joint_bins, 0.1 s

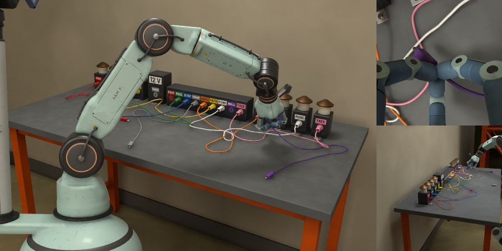R joints 80 26 86 50 54 70, 255 -580 62, 48 -23 -85, -88 -17 -45, 0, tips 0 -10 131, 6 1 135, -8 1 134. Torso joints 17. Base. Camera -1051 -278 582, 93 -1 -37, -1 -100 2

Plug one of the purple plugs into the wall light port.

126 129 129 137 124 143 25 128 128 128 128 128 128 128 128 128 128 128 128 128
